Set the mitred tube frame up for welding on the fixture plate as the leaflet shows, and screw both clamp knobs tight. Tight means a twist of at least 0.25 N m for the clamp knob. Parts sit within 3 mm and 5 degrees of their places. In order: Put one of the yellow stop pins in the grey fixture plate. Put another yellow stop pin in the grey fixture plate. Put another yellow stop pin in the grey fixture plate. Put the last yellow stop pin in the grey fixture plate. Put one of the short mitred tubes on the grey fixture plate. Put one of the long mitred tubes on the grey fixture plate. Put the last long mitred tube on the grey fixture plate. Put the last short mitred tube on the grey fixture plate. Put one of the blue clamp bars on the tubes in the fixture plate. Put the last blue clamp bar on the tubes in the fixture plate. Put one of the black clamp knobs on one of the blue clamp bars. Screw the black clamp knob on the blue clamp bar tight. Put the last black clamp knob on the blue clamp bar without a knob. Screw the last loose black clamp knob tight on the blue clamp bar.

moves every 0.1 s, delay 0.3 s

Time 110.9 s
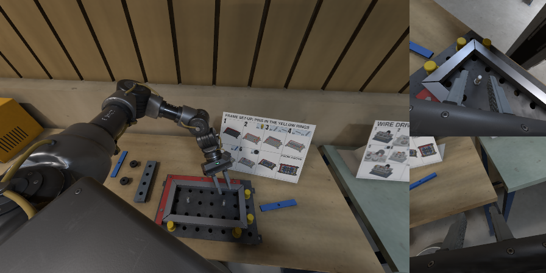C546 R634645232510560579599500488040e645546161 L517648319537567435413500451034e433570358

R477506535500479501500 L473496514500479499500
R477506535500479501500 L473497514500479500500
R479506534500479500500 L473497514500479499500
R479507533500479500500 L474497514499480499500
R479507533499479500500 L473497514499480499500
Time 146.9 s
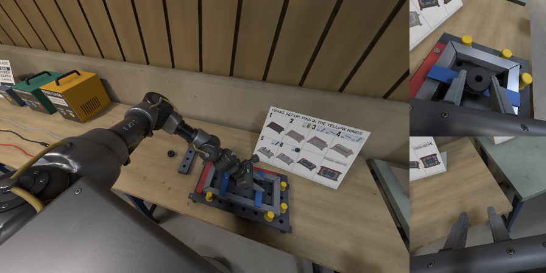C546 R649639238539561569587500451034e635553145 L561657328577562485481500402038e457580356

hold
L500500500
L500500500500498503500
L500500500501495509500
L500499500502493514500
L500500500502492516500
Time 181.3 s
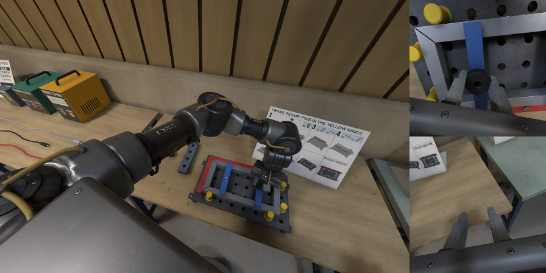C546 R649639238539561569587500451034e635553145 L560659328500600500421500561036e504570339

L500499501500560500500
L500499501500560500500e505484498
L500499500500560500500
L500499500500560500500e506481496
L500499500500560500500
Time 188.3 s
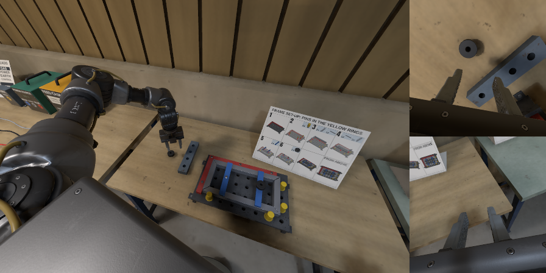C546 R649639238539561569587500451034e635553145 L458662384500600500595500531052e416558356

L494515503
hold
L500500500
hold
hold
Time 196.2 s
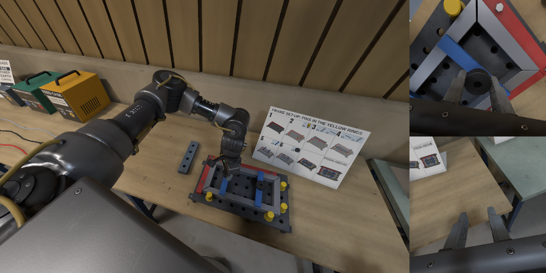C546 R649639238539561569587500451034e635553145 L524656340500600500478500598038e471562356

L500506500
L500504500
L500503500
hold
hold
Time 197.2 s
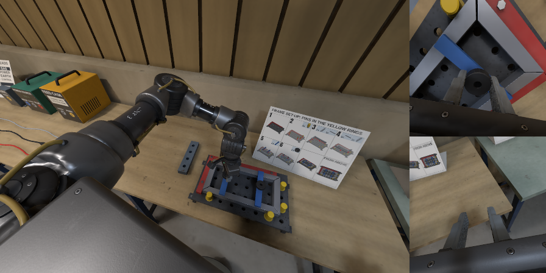C546 R649639238539561569587500451034e635553145 L524659340500600500480500598038e472564356

L500501500500557500500
L500501500500557500500
L500501500500557500500e508487498
Re500500499 L500501500500557500500
L500501500500557500500
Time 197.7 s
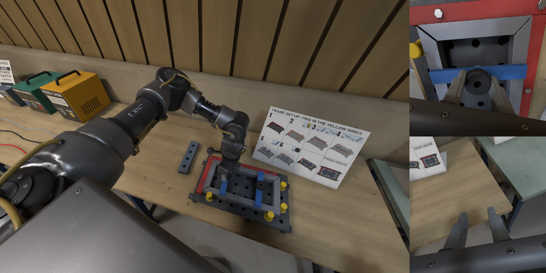C546 R649639238539561569587500451034e635553145 L525659340500600500566500575038e474560356

L500501500500557500500
L500501500500556500500
L500501500500556500500
L500501500500557500500e502496500
L500501500500557500500
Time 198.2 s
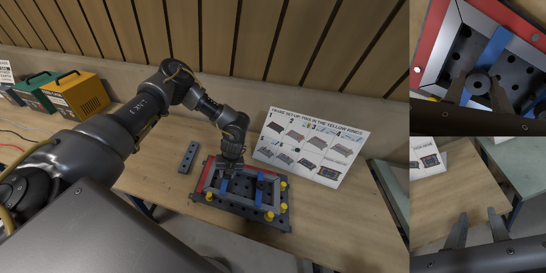C546 R649639238539561569587500451034e635553145 L524659340500600500599500487038e477554355

L500501500500556500500e499501501
L500501500500556500500
L500501500500556500500e499502501
L500501500500556500500e499501501
L500501500500556500500
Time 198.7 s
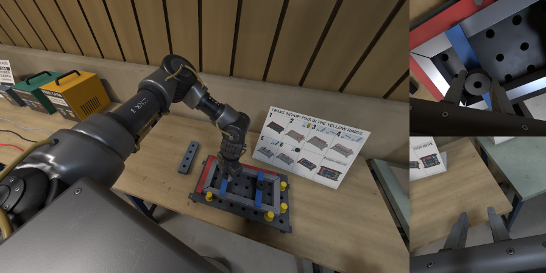C546 R649639238539561569587500451034e635553145 L524659340500600500545500411038e478551355

L500501500500557500500e499501501
L500501500500556500500
L500501500500556500500e497504502
L500501500500557500500
L500501500500556500500
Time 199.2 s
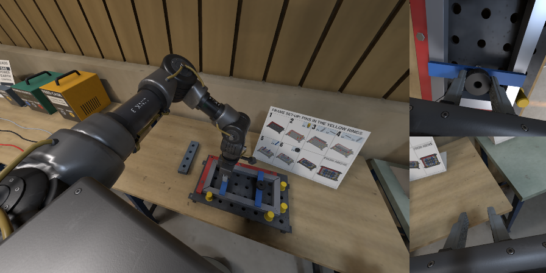C546 R649639238539561569587500451034e635553145 L524659340500600500452500412038e479551354

L500501500500556500500
L500501500500553500514
L500501500500535500508
hold
hold
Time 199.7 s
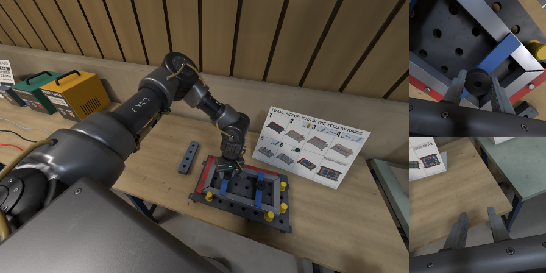C546 R649639238539561569587500451034e635553145 L524659340500600500400500499038e480549354

L500499500500496500500
L500499500500477500500
L500500500500455500500
L499500501500442500500
L499500501500439500500
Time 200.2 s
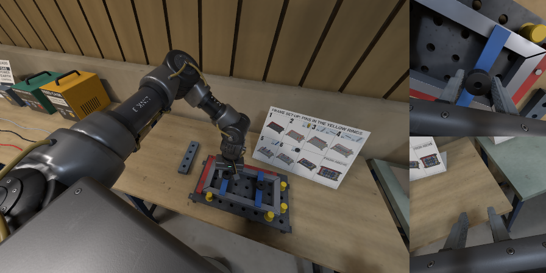C546 R649639238539561569587500451034e635553145 L525659340500600500400500508046e481548353

L500500500500440500500
L500500499500440500500
L500500500500439500500
L499500500500439500500e493511502
L499501500500439500500
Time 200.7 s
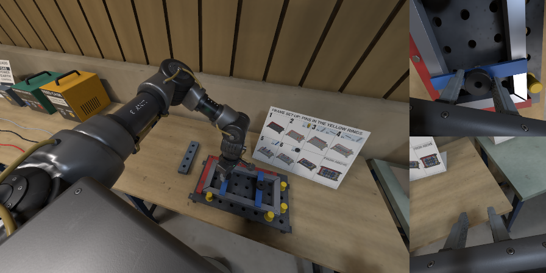C546 R649639238539561569587500451034e635553145 L524659340500600500438500421046e477554355

L500500500500440500500
L500500500500440500500
L500500500500440500500
L500500500500439500500e497509500
L500500500500439500500
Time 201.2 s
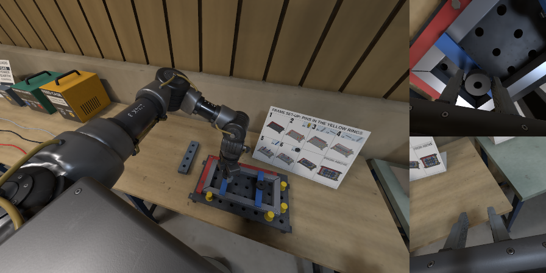C546 R649639238539561569587500451034e635553144 L524659340500600500537500407046e474560356

L500500500500439501500e499502500
L500500500500439500500e500500500
L500500500500440500500
L500500499500440500500e500498500
L499501500500440501500
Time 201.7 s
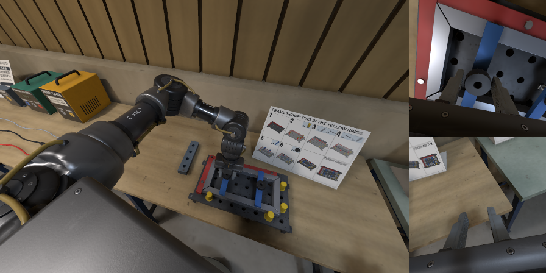C546 R649639238539561569587500451034e635553144 L525659340500600500600500496046e472564356

L500499501500439500500e502495500
L500500499500440500500e501498500
L500499500500439500500
L500500499499439500500e500500500
L499500501500439500500
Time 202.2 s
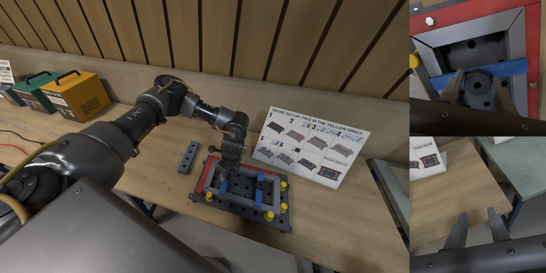C546 R649639238539561569587500451034e635553145 L524659340500600500563500578046e472565356

L500500501500440500500e499502500
L500501499500442500500e500500500
L500500500500455500500e502495500
L500499500500471500500
L500500500500486500500
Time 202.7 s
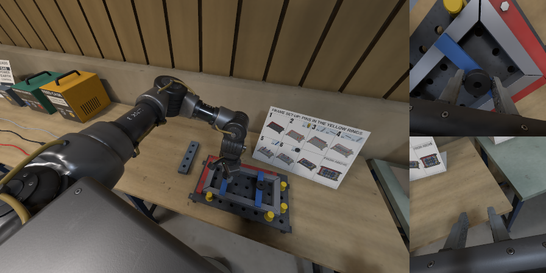C546 R649639238539561569587500451034e635553145 L524659340500600500455500589046e472565356

L500500500500495500500
hold
L500500500500500500460
L500500500500500500460
L499500500500500500460
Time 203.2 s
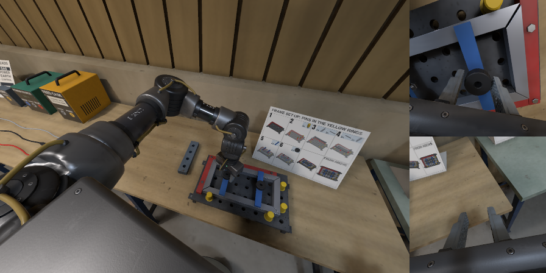C546 R649639238539561569587500451034e635553145 L525659340500600500433500574046e472565356

L499500500
L499500500500500500490
L499500500500500500490
L499500500500500500490
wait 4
L500500500500522500500
L500500500500544500500
L499500500500557500500e504489500
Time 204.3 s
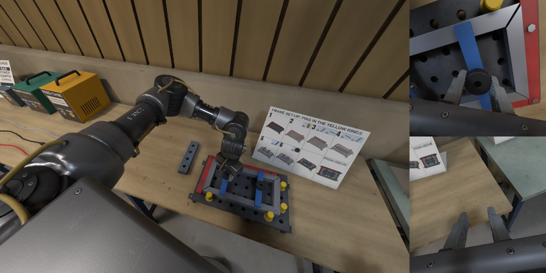C546 R649639238539561569587500451034e635553145 L524659340500600500432500574038e472565356

L499500500500558500500
L499500500500558500500e507487499
L499500500500558500500
L499500500500558500500
L499500500500558500500e508487499
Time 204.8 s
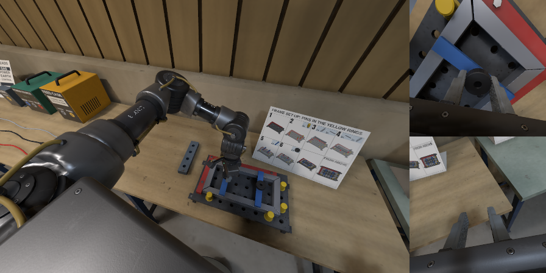C546 R649639238539561569587500451034e635553145 L524659340500600500494500600038e473562356

L499500500500558500500
L499500501500558500500
L500500501500558500500
L500500501500558500500
L500500501500558500500e502495500
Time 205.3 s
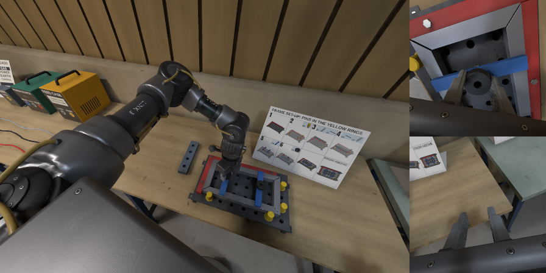C546 R649638238539561569587500451034e635553144 L524659340500600500586500551038e477554355

L500500501500557500500
L500500501500557500500e499500501
L500499501500558500500
L500499501500558500500e500501500
L500499501500558500500
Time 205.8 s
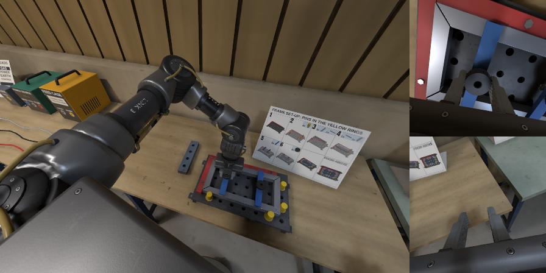C546 R649638238539561569587500451034e635553144 L524659340500600500594500465038e478552355

L501499501500558500500e501498500
L501499500500559500500e499502501
L501499500500559500500
L501499500500558500500e499502501
L501499500500558500500
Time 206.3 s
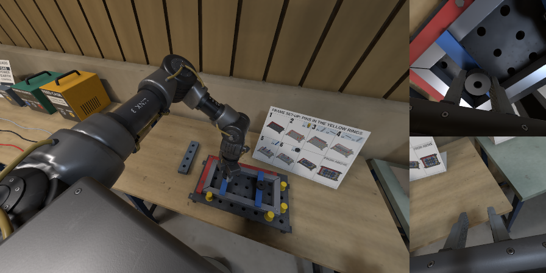C546 R649639238539561569587500451034e635553145 L524659340500600500523500403038e479551354

L501499500500558500500e499500501
L500499500500558500500
L500499500500558500500
L500499500500557500500
L500499499500554500514
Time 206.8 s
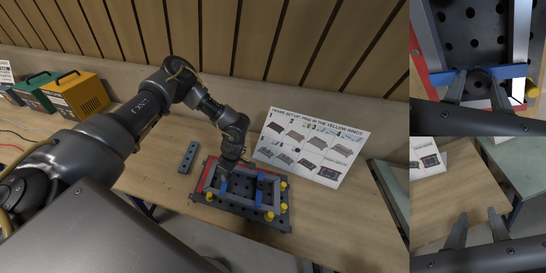C546 R649639238539561569587500451034e635553145 L524660340500600500430500429038e479552354

L500499499500535500508
L500499499499515500500
hold
L500500501500496500500
L500500501500476500500
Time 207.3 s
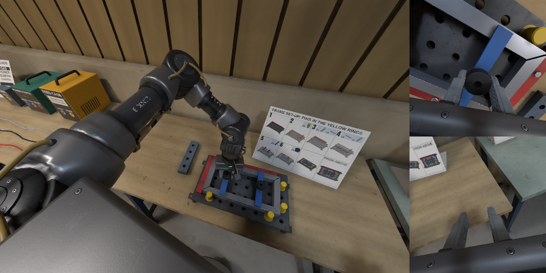C546 R649639238539561569587500451034e635553144 L524659340500600500401500511046e481548353

L500500500500455500500
L499500500500442500500
L499500500500440500500
L499500500500440500500
L499500500500439500500
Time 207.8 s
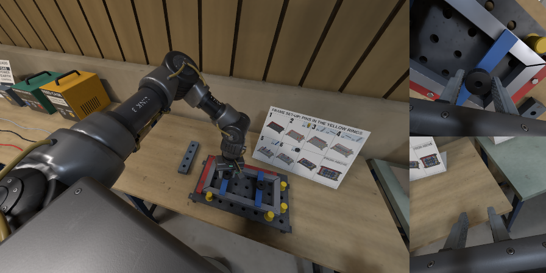C546 R649639238539561569587500451034e635553145 L525659340500600500402500482046e479550354

L500500500500440500500
L500500500500440501500
L500500500500439501500
L500500500500440500500e498511500
L500500500501439500500
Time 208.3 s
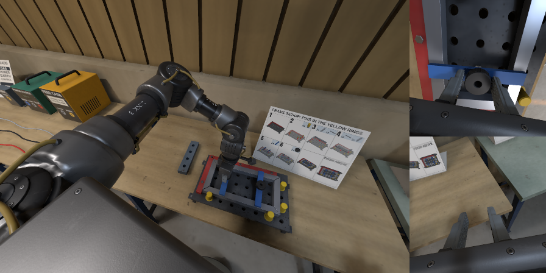C546 R649639238539561569587500451034e635553144 L524659340501600500465500406046e475557356

L500500500500440500500
L500501500500440500500
L500500500500440500500e497510500
L499500499500439500500e502499500
L499500500500439500500
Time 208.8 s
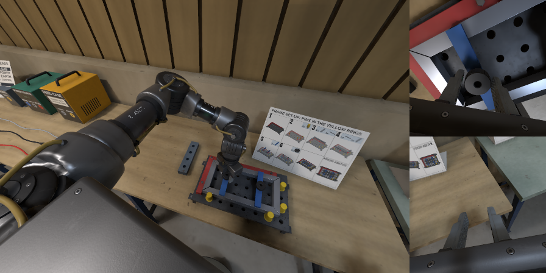C546 R649640238539561569587500451034e636553145 L524660340500600500571500430046e472565356

L500499500500440500500e500501500
L500500500500439500500e500500500
L500500500500440501500
L500500500500440500500e501498500
L500500500500440500500e501498500
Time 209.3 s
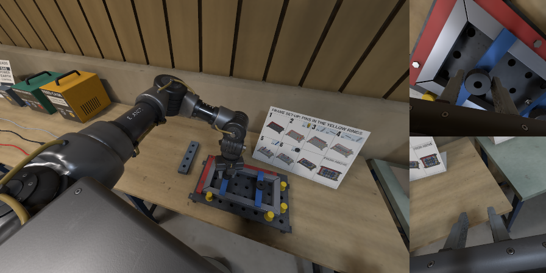C546 R649639238539561569587500451034e635553145 L524659340500600500599500517046e471565356

L500499500500439500500
L500500499499438500500e500500500
L499501500500438500500
L500500501500439500500e501499500
L499501500500443500500e501498500
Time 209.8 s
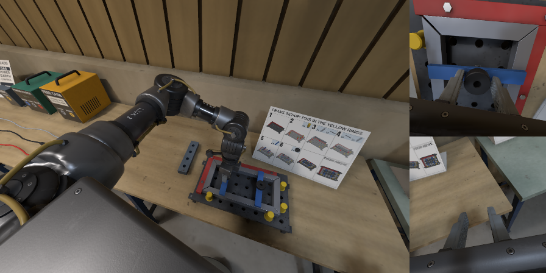C546 R649639238539561569587500451034e635553145 L525659340500600500536500593046e472565356

L500500500500455500500
L500500499500470500500
L500501500499485500500
L500500501500495500500
hold
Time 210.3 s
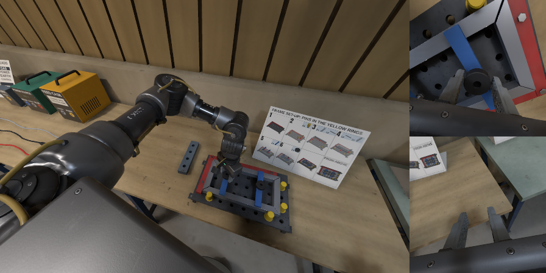C546 R649639238539561569587500451034e635553144 L524659340500600500443500582046e472565356

L500500500500500500460
L500500500500500500460
L500500500500500500460
L500500500500500500461
hold
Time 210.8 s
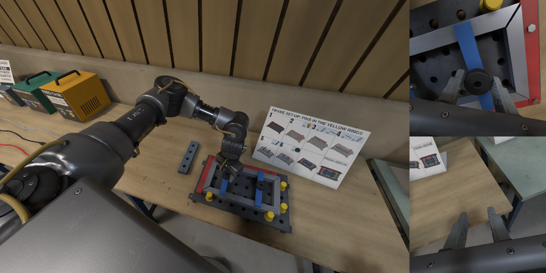C546 R649639238539561569587500451034e635553144 L524660340500600500432500574046e472566356

hold
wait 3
L500500500500522500500e503492500
L500500500500545500500
L500500500500558500500
L500500500500557500500
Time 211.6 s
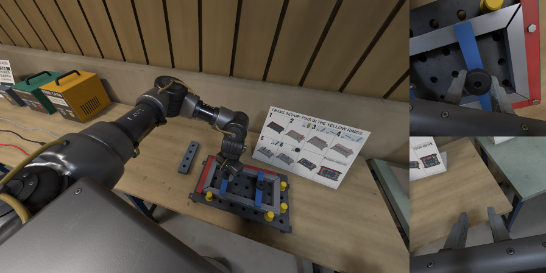C546 R649639238539561569587500451034e635553145 L525660340500600500439500579038e472565356

L500500500500558500500e506487499
L500500500500558500500
L500500500500558500500
L500500501500557500500
L500499501500558500500e507488499
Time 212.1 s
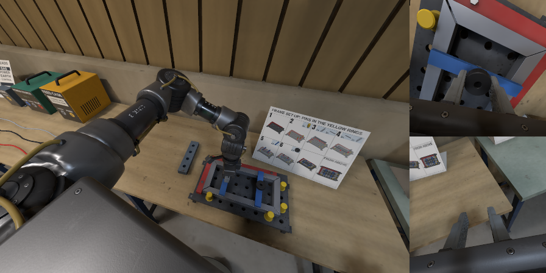C546 R649639238539561569587500451034e635553145 L525660340500600500523500597038e474561356

L500499501500557500500
L500499501500558500500e507486498
L500499501500558500500
L500499501500558500500e503494499
L500499501500558500500
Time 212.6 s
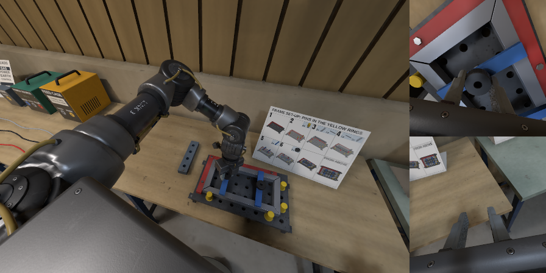C546 R649639238539561569587500451034e635553145 L524660340500600500597500525038e478554355

L500499501500557500500e498502501
L500499501500557500500
L500499501500558500500e500500500
L501499501500559500500e501498500
L501499501500557500500
